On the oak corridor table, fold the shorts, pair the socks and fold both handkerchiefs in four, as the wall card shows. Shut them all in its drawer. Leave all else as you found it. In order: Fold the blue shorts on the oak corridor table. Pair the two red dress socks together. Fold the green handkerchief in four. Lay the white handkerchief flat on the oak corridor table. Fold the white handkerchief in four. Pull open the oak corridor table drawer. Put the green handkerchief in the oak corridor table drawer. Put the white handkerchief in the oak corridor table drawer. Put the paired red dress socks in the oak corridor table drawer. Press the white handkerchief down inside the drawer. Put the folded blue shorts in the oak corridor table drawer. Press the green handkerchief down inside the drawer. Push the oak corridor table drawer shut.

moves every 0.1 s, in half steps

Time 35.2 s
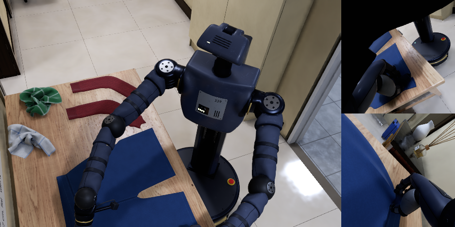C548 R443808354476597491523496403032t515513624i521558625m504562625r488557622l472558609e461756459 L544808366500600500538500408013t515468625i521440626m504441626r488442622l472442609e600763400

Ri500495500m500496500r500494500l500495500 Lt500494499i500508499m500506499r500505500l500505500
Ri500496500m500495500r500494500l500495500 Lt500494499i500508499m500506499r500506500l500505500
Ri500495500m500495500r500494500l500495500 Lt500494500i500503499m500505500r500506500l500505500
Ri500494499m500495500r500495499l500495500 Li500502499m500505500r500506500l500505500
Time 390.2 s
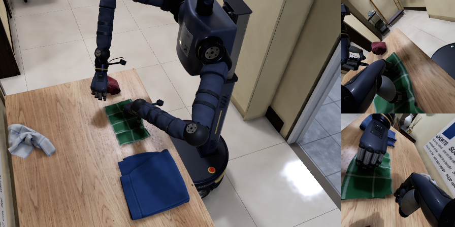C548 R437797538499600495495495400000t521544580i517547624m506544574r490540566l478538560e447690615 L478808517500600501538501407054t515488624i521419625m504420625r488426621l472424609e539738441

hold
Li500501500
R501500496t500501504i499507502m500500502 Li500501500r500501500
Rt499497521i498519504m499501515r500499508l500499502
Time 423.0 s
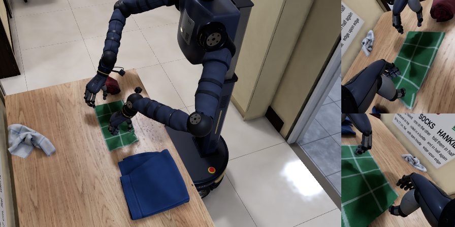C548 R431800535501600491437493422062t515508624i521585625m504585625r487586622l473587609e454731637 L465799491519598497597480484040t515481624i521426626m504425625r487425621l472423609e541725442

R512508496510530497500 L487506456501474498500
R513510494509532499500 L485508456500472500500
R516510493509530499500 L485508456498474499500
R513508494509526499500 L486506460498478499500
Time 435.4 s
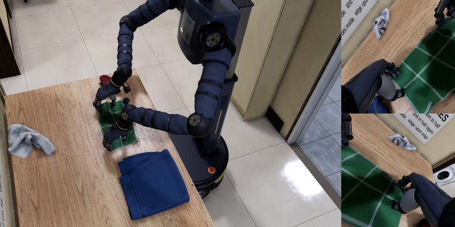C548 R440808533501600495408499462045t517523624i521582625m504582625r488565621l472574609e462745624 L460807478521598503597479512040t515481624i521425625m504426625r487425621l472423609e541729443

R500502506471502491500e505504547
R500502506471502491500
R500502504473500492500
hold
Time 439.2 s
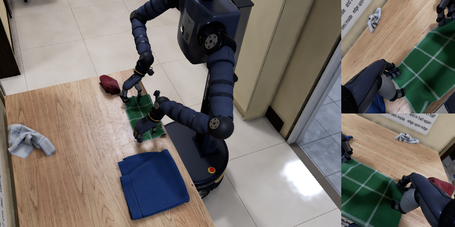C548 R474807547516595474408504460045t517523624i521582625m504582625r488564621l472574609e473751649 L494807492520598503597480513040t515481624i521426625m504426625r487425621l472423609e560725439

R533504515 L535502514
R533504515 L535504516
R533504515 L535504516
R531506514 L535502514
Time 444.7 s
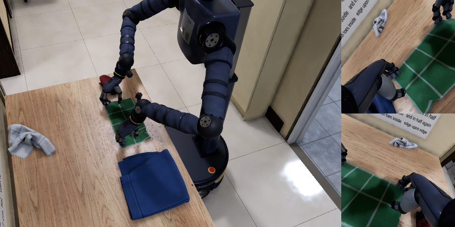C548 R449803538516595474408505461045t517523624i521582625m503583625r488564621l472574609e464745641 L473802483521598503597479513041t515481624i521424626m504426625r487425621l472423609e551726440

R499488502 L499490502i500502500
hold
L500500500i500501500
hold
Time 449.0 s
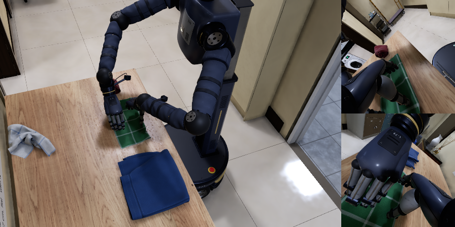C548 R458802509505600501538499407090t515495625i521599625m504600625r488600622l472600605e453728603 L480802518494600499538501408091t515506625i521401625m504401626r487400622l472401605e539723442

R504512501 L502512501
R506518502 L502516501
R504520501 L502518501
R502520501 L502520501
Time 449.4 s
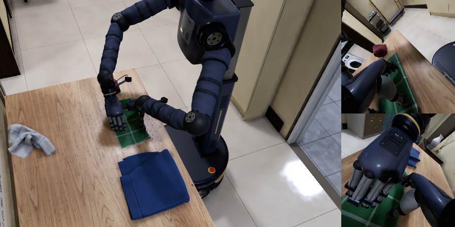C548 R459805509505600501538499407090t515495625i521599625m504600625r488600622l472600605e454730603 L480805518494600499538501408091t515506625i521401625m504401626r487400622l472401605e539725442

R502518501 L502518501
R502512501 L500514500
R500508500 L500508500
L500504500t500499500
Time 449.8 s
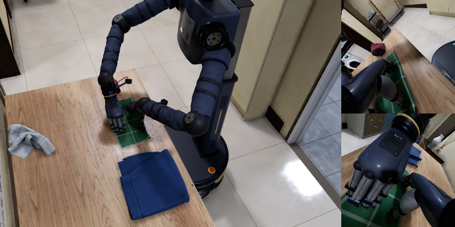C548 R459808509505600501538499407090t515494625i521599625m504599625r488600622l472600605e455731603 L481808518494600499538501408091t514507624i521401625m504400626r487400622l472401605e538726443

Lt501499500
Rm501500501
hold
Rt500504500i500495500m500495501r500496500l500485505 Lt501495500i500505500m500504500r500504500l500503502
Ri500494500r500495500l500483505 Lt501494500i500506500m500505500r500505500l500504502
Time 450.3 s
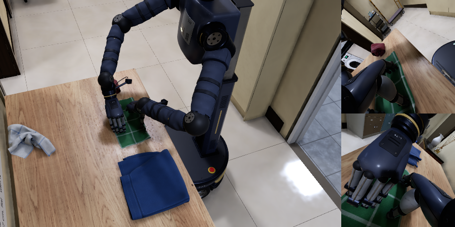C548 R459808509505600500538498407089t515495625i521598625m504599625r488599622l472596606e455731603 L481808518494600499538501408090t515506624i521402625m504401625r487401622l472401605e538726443

Rt500504500i500495500m500495500 Li500506500r500505500
Rt500505500i500495500m500495500r500495500l500493500 Lt500494500i500506500m500505500r500505500l500502501
Rt500505500i500495500m500495500r500495500l500496500 Lt500493500i500506500m500505500r500505500l500504501
Rt500505500i500495500m500495500r500495500l500496500 Lt500493500i500506500m500505500r500505500l500504502
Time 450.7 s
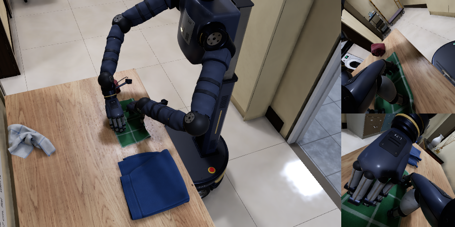C548 R459808509505600500538498407079t515499624i521590625m504595625r488592622l472581609e456732603 L481808518494600499538501408076t515499624i521409625m504407625r487408622l472406607e538726443

Rt500505500i500495500m500495500r500495500l500494500 Lt500493500i500506500m500505500r500505500l500504501
Rt500506500i500495500m500495500r500495500 Lt500493500i500506500m500505500r500505500l500509501
Rt500506500i500495500m500495500r500495500l500495500 Lt501494500i500506500m500505500r500505500
Rt500506500i500495500m500495500r500495500l500495500 Lt501494500i500506500m500505500r500505500l500506500
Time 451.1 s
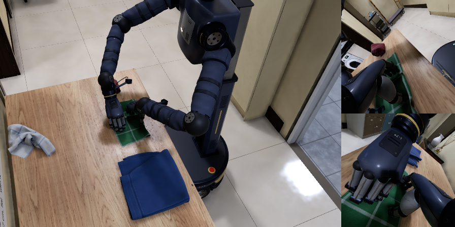C548 R459808509505600501538499407069t515504624i521584625m504590625r488586622l472575609e455731603 L481808518494600499538501408064t514493624i521415625m504413625r487414622l472416609e538726443

Rt500506500i500495500m500495500r500495500l500495500 L500504500t501494500i500506500m500505500r500505500l500506500
Rt500506500i500495500m500495501r500495500l500495500 Lt500494500i500506500m500505500r500505500l500506500
Rt500507500i500495500m500495501r500495500l501495500 Lm500505500r500505500l500506500
Rt500506500i500495500m500495500r500495500l501495500 L501504498t500495500i500505500m500505500r500505500l500506500
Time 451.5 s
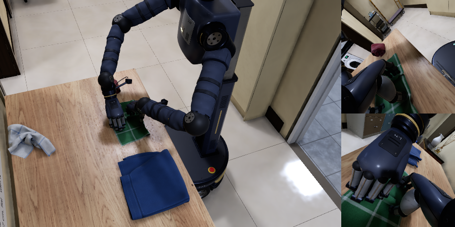C548 R459808509505600501538499407058t515509624i521578625m504586625r488580622l472568609e455731603 L481808518494600499538501408053t514488624i521420625m504419625r487421622l472423609e538726443

Rt500506500i500495500m500495500r500495500l500495500 Lt501495500m500505500r500505500l500506500
Rt500506500i500495500m500495500r500495500l500495500 Li500505500m500505500r500505500l500506500
Ri500495500m500495500r500495500l500495500 Lt501496500m500505500r500505500l500505500
Rt500506500i500495500m500495500r500495500l500495500 Lt500496500i500504500m500505500r500505500l500505500
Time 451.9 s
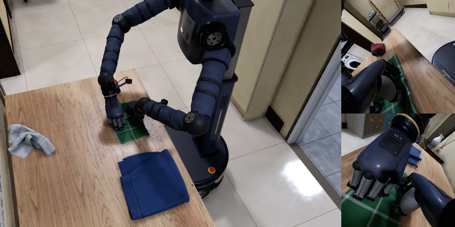C548 R459808509505600501538499407047t515514624i521572625m504580625r488574622l472562609e455731603 L481808518494600499538501408044t515484624i521424625m504425625r487427622l472430609e538726443

Rt500506500i500495500m500495500r500495500l500495500 Lt500496500i500504500m500505500r500505500l500505500
Rt500506500i500495500m500496500r500495500l500495500 Lt500496500i500504500m500505500r500505500l501505500
Rt500506500i500495500m500496500r500495500l500495500 Lt500496500i500504500m500505500r500505500l501505500
Rt500506500i500495500m500496500r499495500l500495500 Lt500496500i500504500m500505500r500505500l500505500
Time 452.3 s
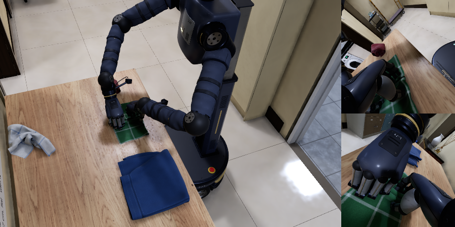C548 R459808509505600501538499407037t515518624i521566625m504575625r488567622l472555609e455731603 L481808518494600499538501408036t514480624i521427625m504431625r488433622l473437609e538726443

Rt500506500i500495500m500496500r499495500l500495500 Lt501496500i500504500m500505500r500505500l500505500
Rt500506500i500495500m500496501r500495500l500495500 Lt501496500i500504500m500505500r500505500l500505500
Rt500506500i500495500m500496501r500495500 Lt501496500i500504500m500505500r500505500l500505500
Rt500506500i500495500m500496500r500495500 Lt500496500i501504500m500505500r500505500l500505500
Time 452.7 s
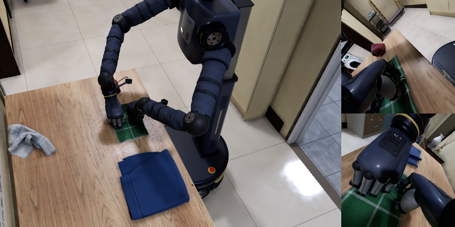C548 R459808509505600501538499407027t515523624i521560626m504570625r487561622l472549609e455731603 L481808518494600499538501408027t515477624i520431625m504437626r487439622l472443609e538726443

Rt500506500i500494500m500495500r500495500 Lt500495500i501504500m500506499r500505500l500505500
Rt500507500i500494500m500495500r500495500 Lt500495500i500504500m500506499r500505500l500505500
Rt500508500i500494500m500495500r500494500 Lt500495500i500504500m500505500r500505500l500505500
Rt500508500i500494499m500495500r500494500 Lt500495500i500504500m500505500r500505500
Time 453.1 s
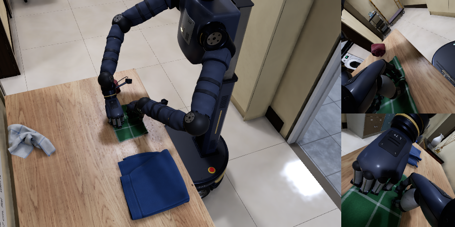C548 R459808509505600501538499407016t515528625i521554626m504564625r487555622l472549609e455731603 L481808519494600499538501408018t514472624i521435625m504443625r487446622l472449609e538726443

Rt500509499i500493498m500495500r500494500 Lt501495500i500504500m500505500r500505500
Rt500504499m500495500r500494500 Lt501495500i500504500m500506500r500506500
Rm500495500 Lt501494500i500504500m500506500
Rm500495500 Lt501494500i500505500m500506499
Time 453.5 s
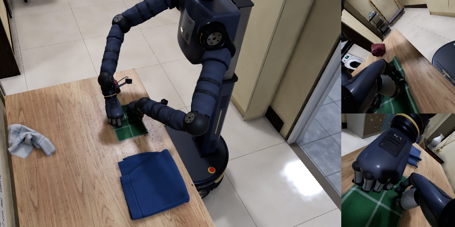C548 R459808509505600501538499407009t515530625i521550625m504559625r487548622l472549609e455731603 L481808518494600499538501408009t514468625i521440625m504449626r487452622l472451609e538726443

Rm500495500 Lt501493500i500505500
Rm500494499 Lt501497499i500505500m501501499
Rm499497499 Lt501498499i500506500
Rt501516496i499494498m500497498 Li500507499
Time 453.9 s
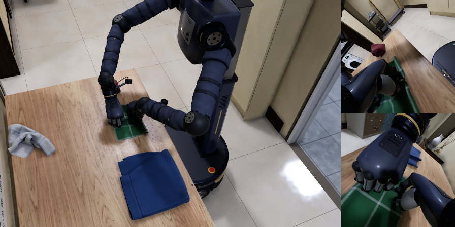C548 R459808509505600501538499408007t515530625i521549625m504554625r487547622l472549609e455731603 L481808518494600499538501408006t514468625i521444626m504450626r487453622l472451609e538726443

Rt502528490i499488495m500495497 Li500507499
Rt504535484i498482491m501493496 Lt501489498i500504498m500502499
Rt503534485 Lt503477492i499509495m500505497
R497506501i497481491m500492497 Lt505466486i498515493m500509496
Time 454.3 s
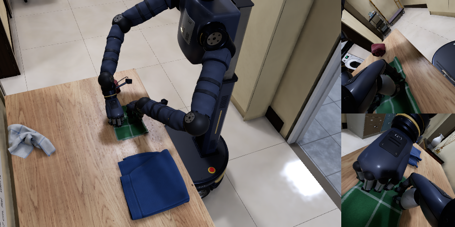C548 R459808509505600501538499407000t516537623i522550626m505554624r487547622l472549609e455731603 L480808518494600499538501408002t514466625i521448625m504450625r487452622l472451609e538726443

Ri497481491 Lt505466484i498516492m501510495
Ri497480491
Rt504531485i498479490 Lt505467485i500517492
Rm501492496 L502506501i496515493
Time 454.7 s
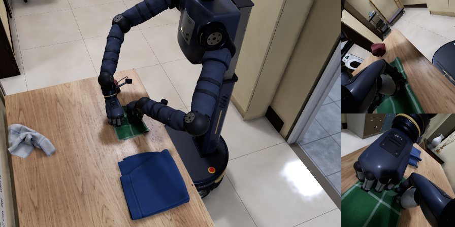C548 R459808509505600501538499408000t516537624i522550626m503553625r487547622l472549609e455731603 L480808518494600499538501408000t515464624i523449625m506448626r487451623l472451609e538726443

Rm501492496
hold
hold
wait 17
R497494501502500501500 L502492501
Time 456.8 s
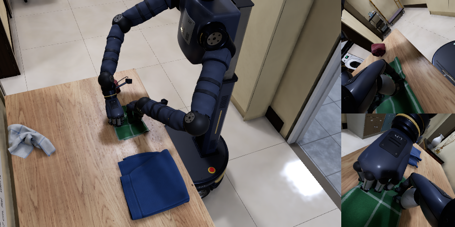C548 R459808509505600501538499408000t516537624i521551626m503553625r487547622l472549609e455731603 L480808518494600498538501408000t513464624i517448625m506449626r487451623l472451609e538726443

R497478501 L502478501499500497500
R496462500 L500462500
R500452500e483464506 L502452501
R504446500502500501500 L507448498m499512494
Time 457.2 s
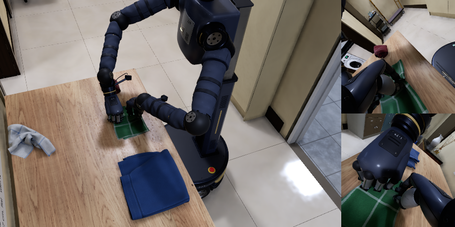C548 R459801509505600501538499407000t516538624i521551626m504552624r487547622l472549609e453726604 L481801518495600498538500408000t513464624i517448625m506449626r487451623l472451609e539723441

R510448497 L510448497
R517450496 L517450496i503517492
R521450495 L519450495i503518492
R523452496 L523452496
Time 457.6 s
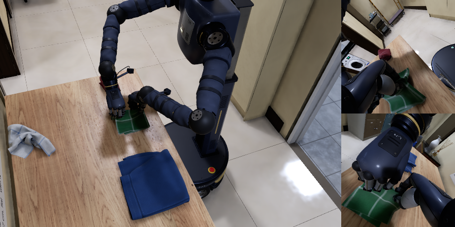C548 R462790509505600502538500408000t516538624i521551626m504552624r487547622l472549609e450719605 L484790517495600498538500408000t513464624i517448625m502450626r487452622l472451609e543718439

R526456495 L526456495t506467484
R530458495 L530460495
R533460493e493470495 L533462493
R533468493e495472490 L533466493
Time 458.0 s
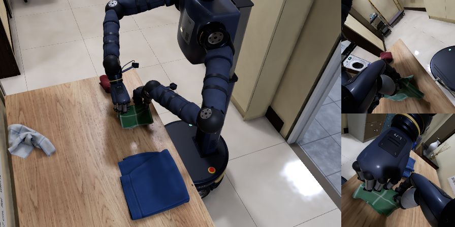C548 R468781507505600502538500408000t516538624i521551626m504552624r487547622l472549609e448713604 L490781516495600498538500408000t513464624i518448625m502449626r487452622l472451609e550713436

R531474493 L531472493
R524480494 L526482495
R519486496 L519488496
R510494497
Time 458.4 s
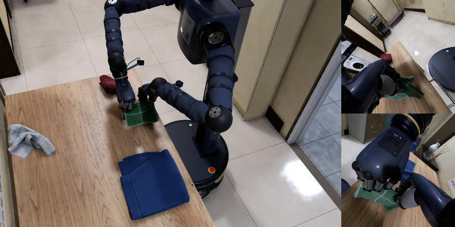C548 R474776506505600502538500407000t516538624i521551626m504552624r487547622l472549609e448710603 L495776515495600498538500408000t513464624i518448625m502449626r487452622l472451609e555710435

L503498499
hold
hold
hold
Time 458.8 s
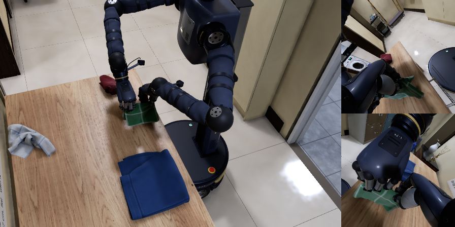C548 R474776506505600502538500408000t516538624i521551626m504552624r487547622l472549609e448710602 L496776515495600498538500408000t513464624i518448625m502449626r487452622l472451609e556709435

hold
hold
hold
hold
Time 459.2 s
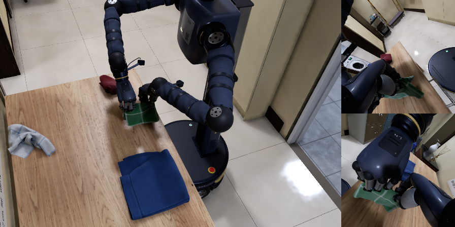C548 R474776506505600502538500408000t516538624i521551626m504552624r487547622l472549609e448710602 L496776515495600498538500408000t513464624i518448625m502449626r487452622l472451609e556709435

hold
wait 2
R501500496493500497500 L503500497493500497500
R504500491487500495500 L505500491487500495500
R505502491481502493500 L505502491481498493500
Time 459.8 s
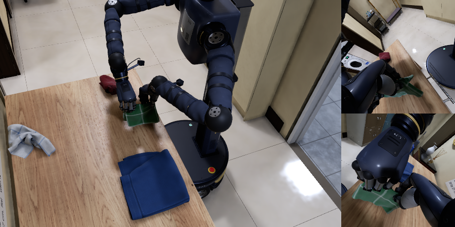C548 R475776504507600496538494408000t516538624i521551626m504552624r487547622l472549609e448712604 L496776513497600492538493408000t513464624i518448625m502449626r487452622l472451609e555709435

R505502491478502491500 L505502493477498489500
R504504495476502491500 L504504495475498488500e452504507
R503506499476500489500 L503506499474498490500
R504506501476500489500 L502508501474498490500
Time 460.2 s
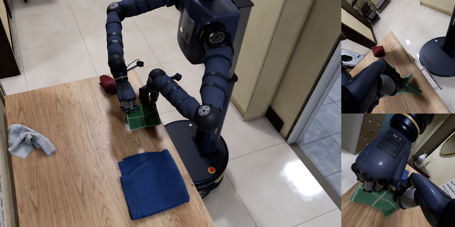C548 R476777503515597479536475410000t516538624i521551626m504552624r487547622l472549609e449720610 L498777512505596474538474412000t513464624i518448625m502450626r487452622l472451609e546710436

R503510503476502491500 L501508503474500490500
R501514509478502491500 L501512509474500490500
R498522516478502489500 L498520516476498491500
R494530526476500489500 L494530528476498491500
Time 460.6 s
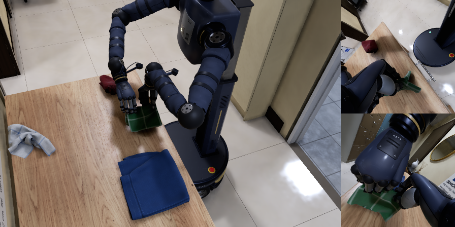C548 R476780504521591463532458415000t515538624i521551626m504552624r487547622l472549609e453732618 L498780513513589457537455419000t513464624i518448625m502450626r487452622l472451609e532714441

R490538532478500491500 L491536533478498491500
R487538534487502495500 L489536534485500494500
R488534532 L488534532e457520533
R489530528 L488530530
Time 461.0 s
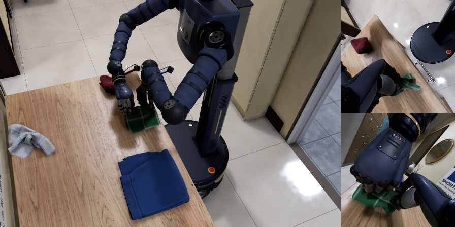C548 R474788511523586456530450419000t515538624i521551626m504552624r487547622l472549609e461744628 L495788520516584449535446423000t513464624i518448625m502450626r487452622l472451609e518720450

R489530528e511512521 L488528530
R488530532e510510523 L488530532
R487530534 L488530532
R484528535 L487528534
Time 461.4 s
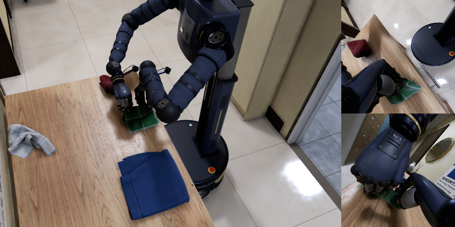C548 R471794518523587456530450419000t515538624i521551626m504552624r487547622l472549609e464747633 L493794527516584449535447423000t513464624i518448625m502450626r487452622l472451609e513725456

R485528533 L487526534
R487526534 L487526534
R486526531 L488526532
R485526533 L487526534
